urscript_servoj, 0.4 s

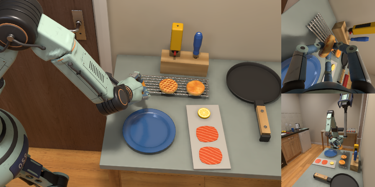R joints -7 23 120 89 48 -94, 446 247 113, 21 78 -58, 84 16 52, 20, tips 0 -20 145, 14 9 144, -15 9 145. Torso joints 263. Base. Camera 560 -564 1039, -9 64 -76, 99 14 0
servoj([-0.1199, 0.4025, 2.0996, 1.5506, 0.8379, -1.6393])
rq_move(219)
set_thumb([0.000, -0.020, 0.145])
set_index([0.014, 0.009, 0.144])
set_middle([-0.015, 0.009, 0.145])
set_torso([0.263])
set_base([0.000, 0.000, 0.0000])

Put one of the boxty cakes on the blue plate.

servoj([-0.0204, 0.4148, 2.1414, 1.6582, 0.8978, -0.9918])
rq_move(226)
set_thumb([0.000, -0.017, 0.144])
set_index([0.014, 0.007, 0.144])
set_middle([-0.015, 0.008, 0.144])
